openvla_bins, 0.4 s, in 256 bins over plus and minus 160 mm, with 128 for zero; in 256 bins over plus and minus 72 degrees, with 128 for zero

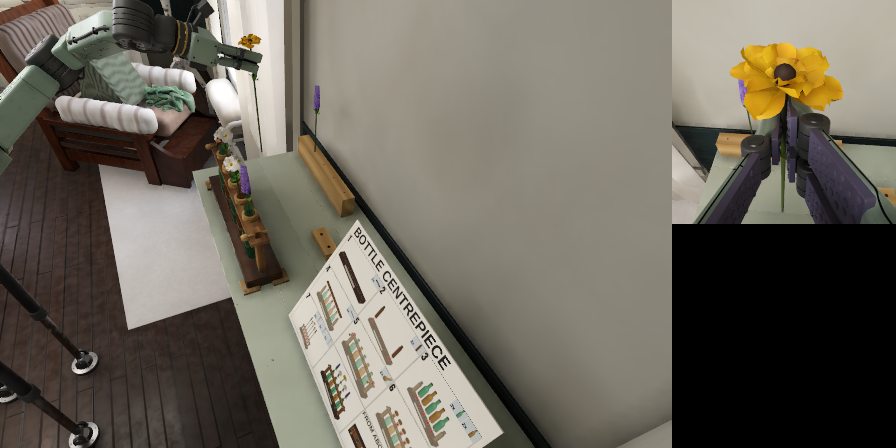R -193 -374 867, 77 1 63, 48 64 -60, 2. Base. Camera 781, 6 -71 -70

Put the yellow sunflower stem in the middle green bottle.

100 157 68 128 131 132 0 128 128 128
